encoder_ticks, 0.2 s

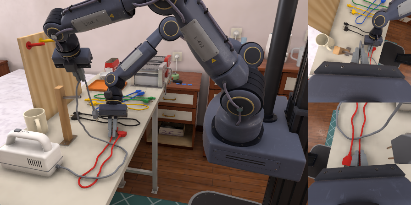R joints -23 78 -6 62 35 51 70, 523 154 16, -20 60 -78, 95 32 0, 5. L joints -2 36 -12 69 19 68 94, 597 204 266, 17 -48 -86, -94 -33 0, 5. Torso joints 508. Base. Camera 81 874 551, 31 -85 -43, -94 -34 0
1792,2933,1975,2749,2444,2629,2842,5,2025,2454,1910,2829,2261,2827,3121,5,508,0,0,2048

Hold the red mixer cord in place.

1792,2934,1975,2749,2444,2630,2842,0,2026,2499,1910,2692,2261,2913,3155,0,508,0,0,2048
